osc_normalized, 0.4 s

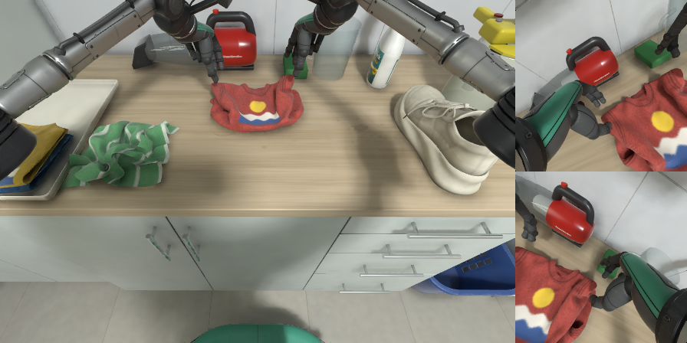R 711 -90 969, -4 20 -98, 100 8 -3, 58, tips 15 16 124, 23 104 125, 6 75 126, -10 40 66, -22 39 60. L 702 104 957, -3 -21 -98, -100 2 3, 40, tips 15 -19 124, 24 -74 125, 6 -74 125, -10 -40 66, -22 -39 60. Base. Head 0 46. Camera 131 0 1293, 60 0 -80, 0 -100 0

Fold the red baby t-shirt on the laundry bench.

[0.048, 0.040, -0.040, -0.013, 0.013, -0.010, -0.13, 0.002, 0.010, 0.000, 0.000, 0.000, 0.000, 0.000, -0.012, 0.000, 0.000, 0.000, 0.000, 0.000, 0.000, 0.000, 0.031, -0.024, -0.038, -0.002, 0.030, 0.021, 0.40, 0.000, 0.016, 0.005, 0.000, -0.004, 0.005, 0.000, -0.003, 0.005, -0.003, 0.000, 0.015, 0.003, 0.000, 0.016, 0.000, 0.000, 0.000, 0.000, 0.000]
